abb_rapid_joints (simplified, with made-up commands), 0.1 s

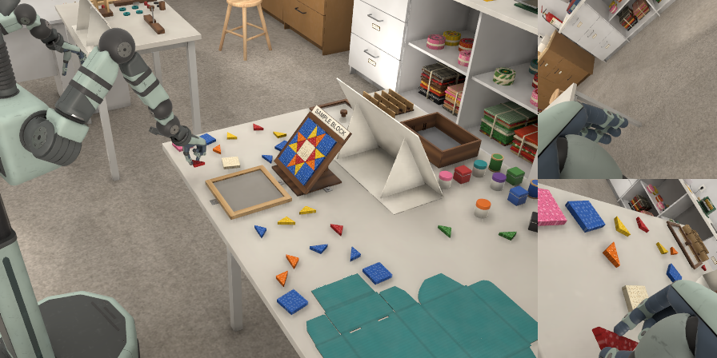R joints 139 0 -7 122 -9 20 -7, 499 -217 913, 1 0 -100, 100 5 1, 7, tips 13 24 104, 14 51 105, 5 36 58, -9 35 51. L joints 164 77 39 118 77 5 -45, 440 400 1050, -1 0 -100, -99 -17 1, 81, tips 13 10 103, 18 -89 104, 3 -89 105, -11 -90 102. Torso joints 722. Base. Camera -417 -1498 1929, 57 59 -57, 72 -70 0
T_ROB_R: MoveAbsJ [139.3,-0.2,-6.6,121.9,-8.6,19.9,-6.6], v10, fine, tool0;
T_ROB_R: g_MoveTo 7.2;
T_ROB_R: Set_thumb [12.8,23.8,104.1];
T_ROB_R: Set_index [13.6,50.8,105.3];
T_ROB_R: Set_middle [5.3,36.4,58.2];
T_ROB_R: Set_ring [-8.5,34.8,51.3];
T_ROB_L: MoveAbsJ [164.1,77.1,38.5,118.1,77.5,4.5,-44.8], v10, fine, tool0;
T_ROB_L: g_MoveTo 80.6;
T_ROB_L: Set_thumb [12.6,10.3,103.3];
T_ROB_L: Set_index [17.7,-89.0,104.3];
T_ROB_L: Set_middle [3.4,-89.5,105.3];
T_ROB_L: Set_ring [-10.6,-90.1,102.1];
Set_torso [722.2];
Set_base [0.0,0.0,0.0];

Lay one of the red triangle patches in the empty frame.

T_ROB_R: MoveAbsJ [140.4,0.0,-6.8,121.7,-8.9,18.3,-6.9], v80, fine, tool0;
T_ROB_R: g_MoveTo 0.0;
T_ROB_R: Set_thumb [13.5,28.4,102.8];
T_ROB_R: Set_index [13.6,46.0,104.0];
T_ROB_R: Set_middle [5.3,36.3,58.0];
T_ROB_R: Set_ring [-8.5,34.8,51.1];
T_ROB_L: MoveAbsJ [163.9,76.8,38.5,118.0,77.2,4.5,-44.7], v20, fine, tool0;
